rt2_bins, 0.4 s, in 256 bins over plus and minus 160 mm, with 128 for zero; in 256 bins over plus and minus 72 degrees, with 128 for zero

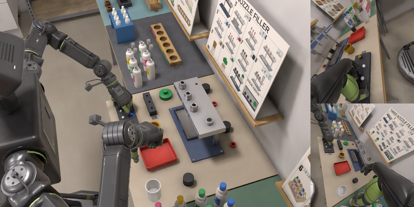R 372 -159 316, -1 -1 -100, 76 65 -1, 72, tips 15 3 125, 24 90 126, 6 90 126, -10 40 66, -22 39 59. L 354 281 8, 0 0 -100, -51 86 0, 11, tips 17 -29 106, 18 -66 107, 6 -43 74, -10 -40 66, -21 -39 60. Base. Camera 287 -735 1151, 15 66 -74, 96 -27 -5

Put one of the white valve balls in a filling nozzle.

0 128 128 128 128 128 128 62 128 128 128 128 128 128 128 128 128 128 128 128 128 128 128 129 128 127 128 128 128 248 128 126 128 128 132 128 128 128 128 128 128 128 128 128 128 128 128 128
